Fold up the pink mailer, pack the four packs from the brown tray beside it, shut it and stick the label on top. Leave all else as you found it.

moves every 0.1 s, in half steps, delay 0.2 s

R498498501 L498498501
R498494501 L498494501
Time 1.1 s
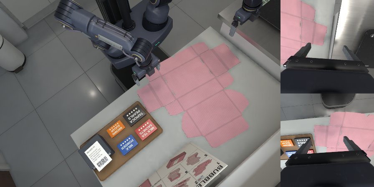C568 R478731359500600500578500562110e411655394 L588721409500600500578500562110e539662471

R498484501e502484499 L499482502e501486498
R499468502e502466499 L499468502e501468498
R499454502e502456499 L499454502e501456498
R498444501e500456500 L498444501e501456498
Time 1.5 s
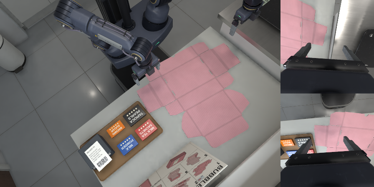C568 R478729359500600500578500562110e411654394 L588718409500600500578500562110e539661471

R498448501e500458500 L498446501e501458498
R500450500e500456500 L498450499e501458498
R500456500e502458499 L499458502e501458498
R500456500e501458498 L499458502e501458498
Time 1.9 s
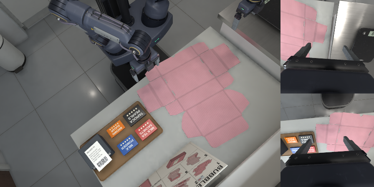C568 R478719359500600500578500562110e410645394 L588708409500600500578500562110e539652471

R498456501e501456498 L498456501e501456498
R498456501e500456500 L498454501e502456499
R498458501e502456499 L498458501e502456499
R499468502e503456497 L499468502e502458501
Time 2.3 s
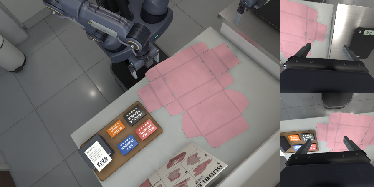C568 R478710359500600500578500562110e410636394 L588699409500600500578500562110e539643471

R499484502e503472497 L499482502e502472499
hold
L498500501
hold
